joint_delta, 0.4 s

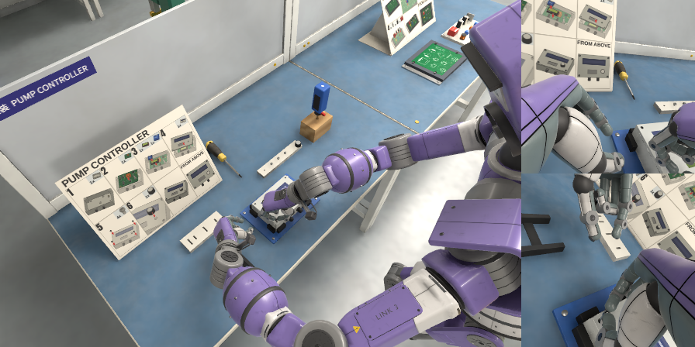R joints 64 -1 -64 82 16 -75 41, 489 149 65, -3 -2 -100, 90 43 -3, 0, tips 17 35 106, 19 54 108, 6 44 67, -10 41 60. L joints 67 59 -65 76 129 -38 -15, 540 237 106, -12 -70 -70, -99 17 0, 13, tips 15 -27 124, 15 -67 125, 6 -43 74, -10 -40 66. Torso joints 476. Base. Camera 214 596 1006, 35 -48 -80, -82 -57 -2

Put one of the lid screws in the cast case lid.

R499501501498500504498500t500503499i501497498m500500501r500500500 L500500500500500500500501t500501501i500500500m500500500r500500500 B500500500
